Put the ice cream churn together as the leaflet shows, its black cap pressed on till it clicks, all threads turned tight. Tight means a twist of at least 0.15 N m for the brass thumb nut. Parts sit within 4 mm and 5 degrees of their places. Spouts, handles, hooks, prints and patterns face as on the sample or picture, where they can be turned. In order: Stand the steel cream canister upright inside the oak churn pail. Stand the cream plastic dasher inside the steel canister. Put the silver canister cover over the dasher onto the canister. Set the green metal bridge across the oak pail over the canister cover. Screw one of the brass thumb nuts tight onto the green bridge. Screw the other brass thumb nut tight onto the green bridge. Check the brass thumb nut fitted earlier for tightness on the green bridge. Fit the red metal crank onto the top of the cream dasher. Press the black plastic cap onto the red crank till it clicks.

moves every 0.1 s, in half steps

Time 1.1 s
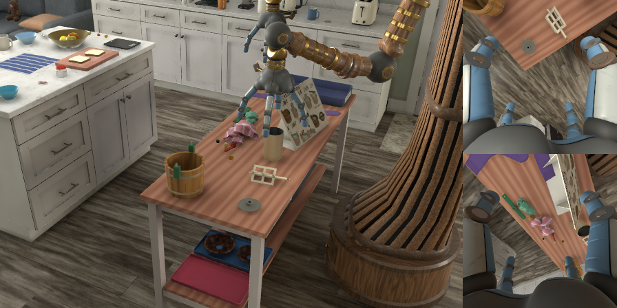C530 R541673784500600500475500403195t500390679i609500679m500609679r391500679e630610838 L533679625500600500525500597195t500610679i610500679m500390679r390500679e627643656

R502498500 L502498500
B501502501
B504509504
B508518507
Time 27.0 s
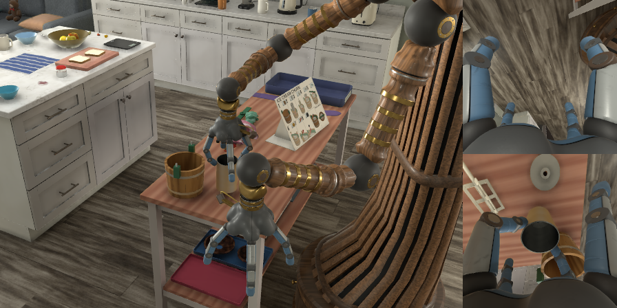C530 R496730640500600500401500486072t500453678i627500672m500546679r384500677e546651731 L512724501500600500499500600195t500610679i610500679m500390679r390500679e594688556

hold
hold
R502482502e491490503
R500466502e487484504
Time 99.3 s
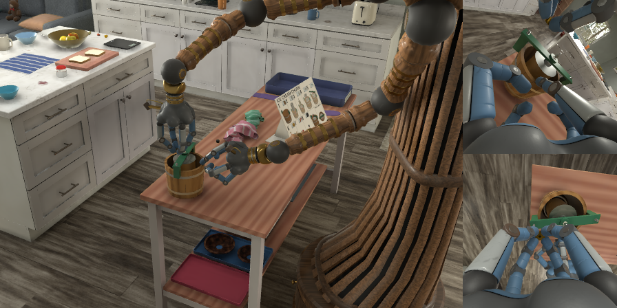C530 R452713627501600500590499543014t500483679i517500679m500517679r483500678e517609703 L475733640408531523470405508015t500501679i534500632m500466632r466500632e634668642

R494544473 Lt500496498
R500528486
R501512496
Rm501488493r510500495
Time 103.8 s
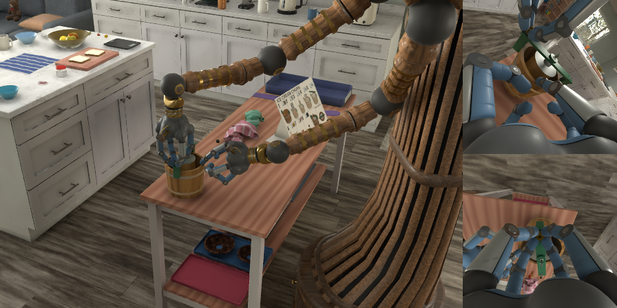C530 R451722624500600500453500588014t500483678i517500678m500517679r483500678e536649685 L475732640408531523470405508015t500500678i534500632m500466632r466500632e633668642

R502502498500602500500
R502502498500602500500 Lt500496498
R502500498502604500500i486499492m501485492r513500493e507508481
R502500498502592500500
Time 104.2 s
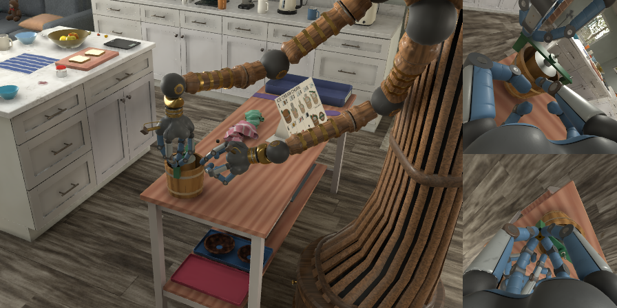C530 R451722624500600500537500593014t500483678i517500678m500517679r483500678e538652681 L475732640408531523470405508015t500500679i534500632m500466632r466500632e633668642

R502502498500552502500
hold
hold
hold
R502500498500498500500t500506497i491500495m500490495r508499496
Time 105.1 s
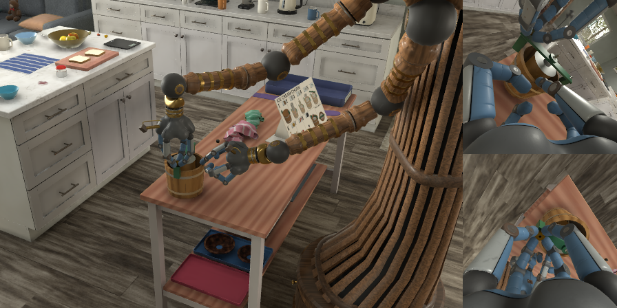C530 R451722624500600500542500591017t500482678i519500679m500519679r482500679e539652681 L475732640408531523470405508015t500500679i534500632m500466632r466500632e633668642

R500500500500404500500t500498500m500502500r497500500
R502498500500402500500t500494500i507500500m500507500r493500500
R502496498500400500500t500494500i506500500m500507499r493501500
R502496500500400500500m500505500r495500500e484480514
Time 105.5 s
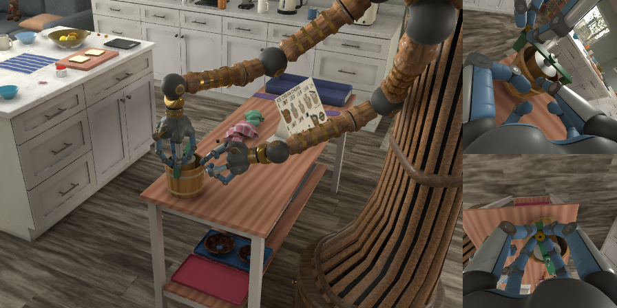C530 R451722624500600500462500593028t500477678i524500679m500524679r476500678e536650684 L475732640408531523470405508015t500500679i534500632m500466632r466500632e633668642

R502498500500402500500m500502500r498500500
R502498500500402500500
R502498500500400498500
R502498500500400498500e482478509
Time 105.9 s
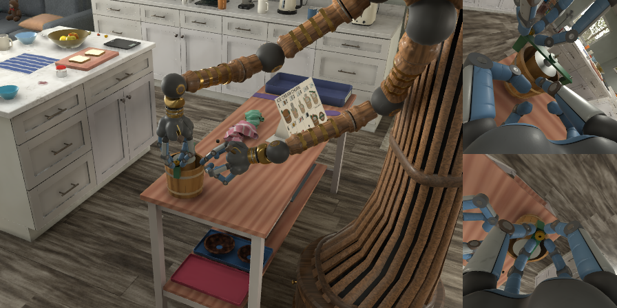C530 R451722624500600500409500541032t500475678i526500679m500526679r474500678e534647688 L475732640408531523470405508015t500500679i534500632m500466632r466500632e633668642

R500498498500402500500
R502498498500402500500
R502498498500400500500
R502498498500400500500e485476506
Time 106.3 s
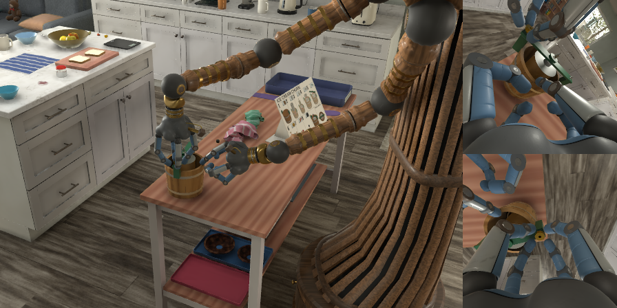C530 R451722624499600500406500467032t500475678i526500679m500526679r474500678e532644691 L475732640408531523470405508015t500500679i534500632m500466632r466500632e634668642

R502498498500402498500
R502498500500402498500
R502498500500400500500 Lt500496498
R502498500500400500500e487480506
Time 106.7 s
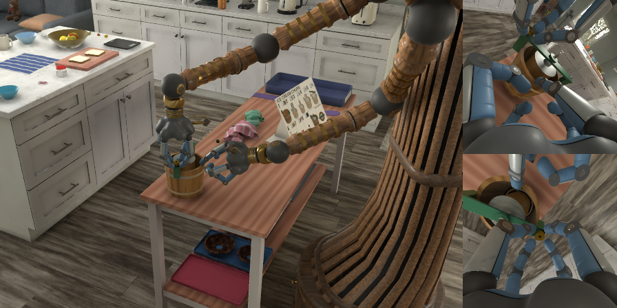C530 R451722624500600500454500411032t500475678i526500679m500526679r474500678e529640693 L475732640408531523470405508015t500500679i534500632m500466632r466500632e634668642

R502498498500402500500
R500498498500402500500
R502498498500404498500
R502496500500404500500
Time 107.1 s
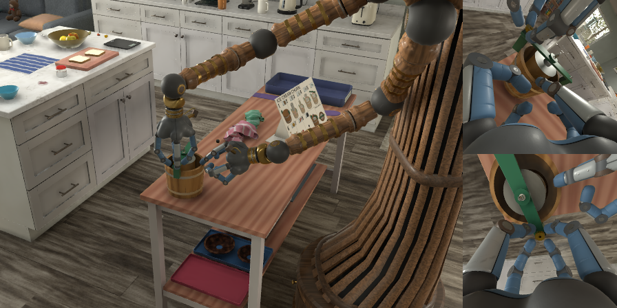C530 R451722624500600500518500402032t500475678i526500679m500526679r474500678e527636694 L475732640408531523470405508015t500500679i534500632m500466632r466500632e634668642

R502498498500404500500e490480502
R502500500500406500500
R502498500500406500500
R502498498500404500500e488476498
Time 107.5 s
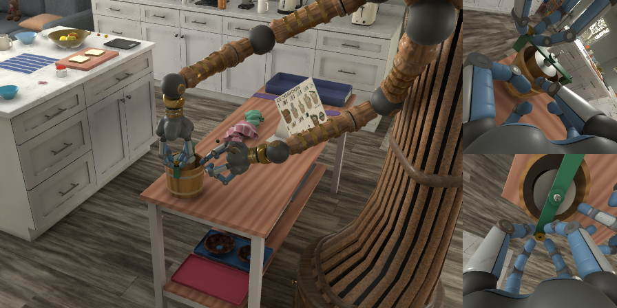C530 R451722624500600500584500446032t500475678i526500679m500526679r474500678e525633695 L475732640408531523470405508015t500500679i534500632m500466632r466500632e634668642

R502498498500404500500
R500498498500406500500e488474496
R503500496500406500500e478454497
R502498498500406500500e476444496
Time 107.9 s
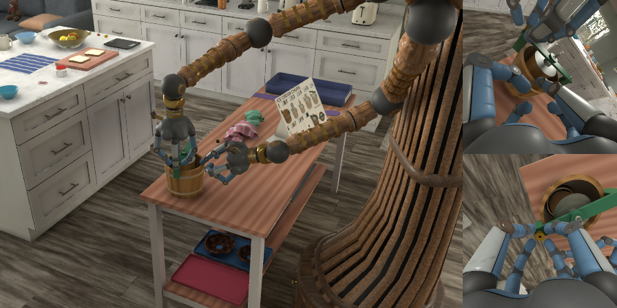C530 R451722624500600500599500516032t500475678i525500679m500526679r474500678e522625696 L475732640408531523470405508015t500500679i534500632m500466632r466500632e634668642

R502498500500406500500e479448493
R502498500500430500500e485462492
R502498500500468500500
Rm501499500
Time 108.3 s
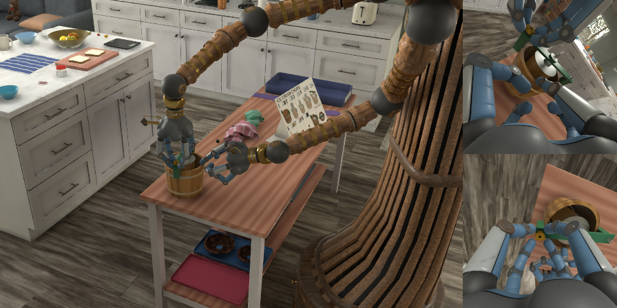C530 R451722624499600500579500561032t500475678i525500679m499527679r474500678e519617696 L475732640408531523470405508015t500500679i534500632m500466632r466500632e634668642

hold
Lt500495497
hold
Rt500503500i497500500r503500500
R500498498500502500500t500504500i495500500r508500500
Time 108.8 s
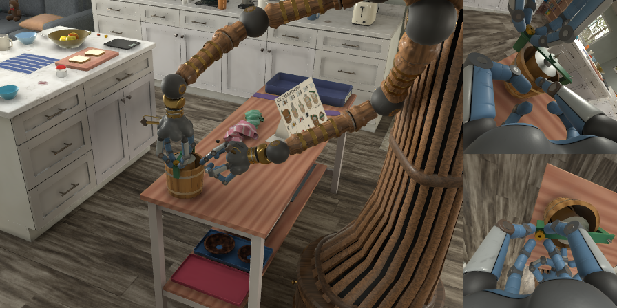C530 R451722624500600500579500561031t500475679i525500679m499526679r474500679e519617696 L475732640408531523470405508015t500500679i534500632m500466632r466500632e634668642

R500498498500508500500t500504500r510500500
R502498500500518500500t500504500i495500500r505500500
R502498500500532500500t500504501i495500500r504500500
R502498498498560500500t500504500r501500500e510530498
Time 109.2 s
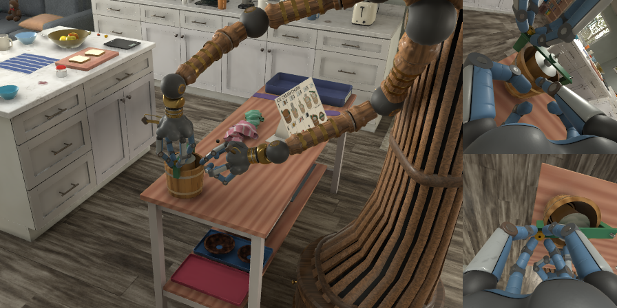C530 R451722624500600500587500549026t500480679i519500679m500526679r481500679e519617696 L475732640408531523470405508015t500500679i534500632m500466632r466500632e634668642

R503498496500584500500t500501499i497500498m500496498r504500498e527566496
R504500499500594500500t500504496i491500494m500490495r510500494e530578488
R504500499500596500500t500508494i485501491m500485492r516500491
R502498498502596500500t500509495i485501491m500486493
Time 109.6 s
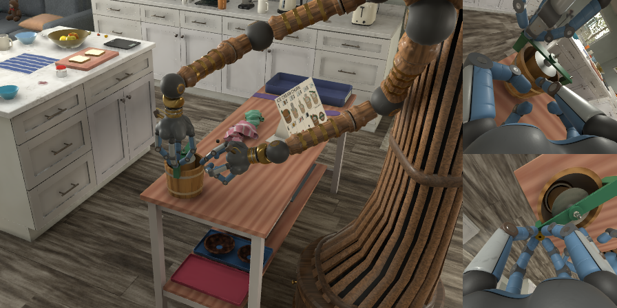C530 R451722624501600499599499484016t500482677i518500678m500518675r483500678e524630696 L475732640408531523470405508015t500500679i534500632m500466632r466500632e634668642

R502498498502596500500m500491496r515499492
R502498498502596502500
R502496498502596502500t500507496
R502498498500596500500
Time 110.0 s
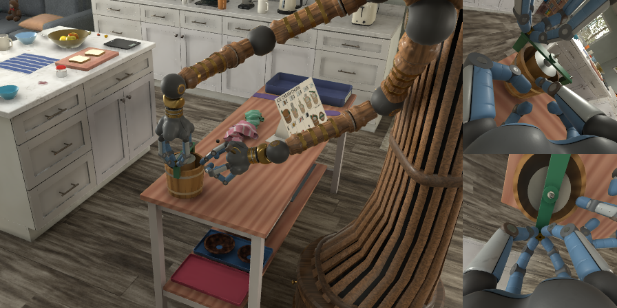C530 R451722624500600500562500422015t500483677i517500678m500518675r483500678e526634695 L475732640408531523470405508015t500500679i534500632m500466632r466500632e634668642

R502498498500596500500e506510489
R502496498500596500500
R502498498500596500500 Lt500496497
R502498498500596500500
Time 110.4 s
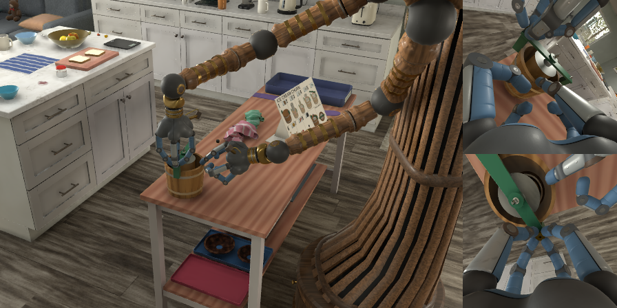C530 R451722624500600499494499400015t500483677i518500678m500518675r483500678e528638694 L475732640408531523470405508015t500500679i534500632m500466632r466500632e634668642

R502496498502596500500e504508486
R503496496502598500500
R503498496500598500500t500506497m500491495 Lt500494497
R502496498500600500500
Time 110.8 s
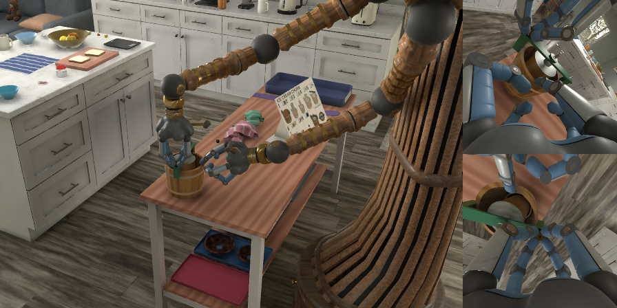C530 R451722624500600500428500431015t500483677i518500678m500517675r483500678e530641692 L475732640408531523470405508015t500500678i534500632m500466632r466500632e634668642

R502496498500600500500e506510485
R502498498500600500500 Lt500495498
R502498498500600500500
R502496498502600502500
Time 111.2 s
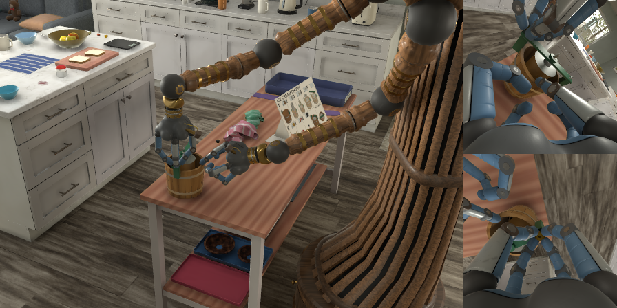C530 R451723624501600500400501500015t500483677i517500678m500517675r483500678e532644689 L475732640408531523470405508014t500500679i534500632m500466632r466500632e634668642

R502496498502600502500e506508487 Lt500497498
R502498498500600500500i487500493 Lt500494496
R502496498500600500500
R502496498500600502500 Lt500496497
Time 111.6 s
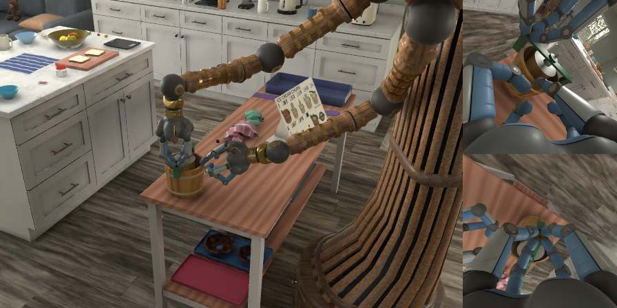C530 R451722624501600500428500570015t500482677i518500678m500517675r483500678e535647686 L475732640408531523470405508014t500500679i534500632m500466632r466500632e634668642

R502498498500600502500
R502496498500600500500e504506484
R502496498500600500500
R502496498502600502500
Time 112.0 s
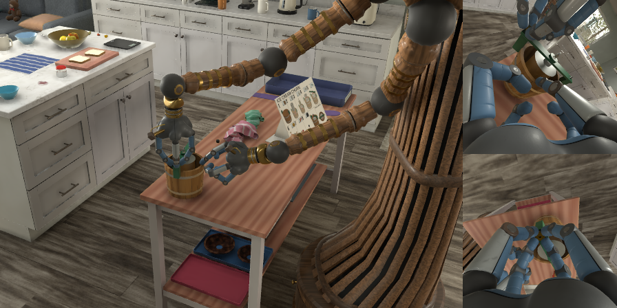C530 R451723624501600499497501600015t500482677i518500678m500517675r483500678e537650683 L475733640408531523470405508015t500500679i534500632m500466632r466500632e633668642

R502496498502600502500m500491495
R502496498500598500500e505502483
R502496498500568500500m500490494r515499491
R502496500502528500500
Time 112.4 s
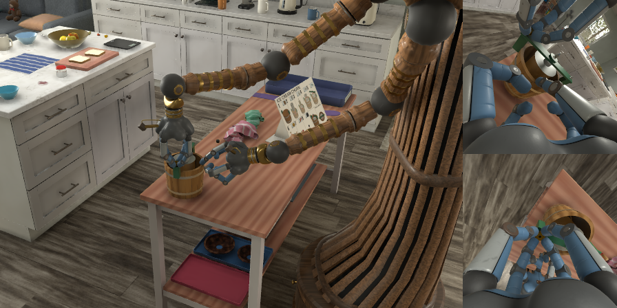C530 R451723624501600500559500581015t500482677i518499678m500517675r484500678e539652680 L475732640408531523470405508015t500500678i534500632m500466632r466500632e633668642

R502496500
Rt500504498i490500495m500494497r512499494
Rt500503499i491500496m500495498r510499495 Lt500495498
Rm500495497
Rt500503498
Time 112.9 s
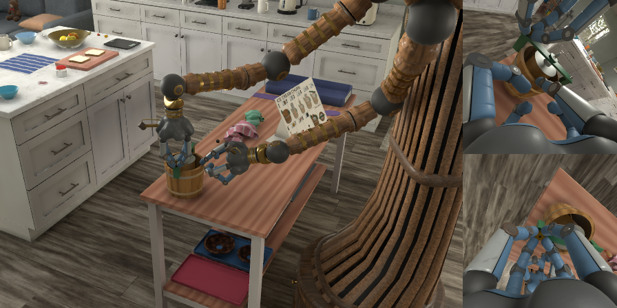C530 R451722624501600500561500579016t500482678i518499679m500517675r483499678e539652680 L475732640408531523470405508015t500500679i534500632m500466632r466500632e634668642

R502496500i491500495
Lt500497498
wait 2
R502494500500498502500t500503499i494500497m500497498r507500496 Lt500496497
R502494500500492502500t500501499i499500499m500499499r502500499
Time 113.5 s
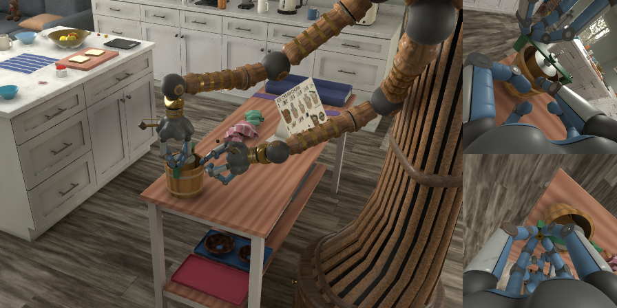C530 R451722625500600500560500580016t500481678i518499678m500517675r483499678e539653680 L475733640408531523470405508015t500501679i534500632m500466632r466500632e634668642

R500494500500466500500t500499500i501500500m500501500r499500500
R500492500500438500500t500499500i501500500m500502500r499500500
R502494500500418500500t500498500i502500500m500502500r498500499 Lt500495497
R504498501500406500500t500497500i503500500m500503500r498501499e484484514
